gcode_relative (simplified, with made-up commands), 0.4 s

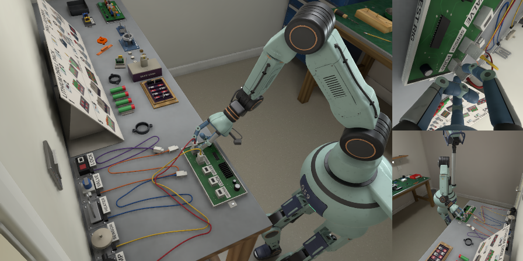R 394 -275 44, 76 9 -64, 64 7 77, 27, tips 0 28 103, 17 8 149, -15 8 149. Base. Camera 672 410 901, -25 -64 -73, -94 33 3

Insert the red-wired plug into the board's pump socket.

G91 G1 X0.0 Y0.0 Z0.0 A0.0 B0.0 C0.0 S41.6
M100 (index) 22.6 10.1 4.2
M100 (middle) -21.1 8.9 2.9
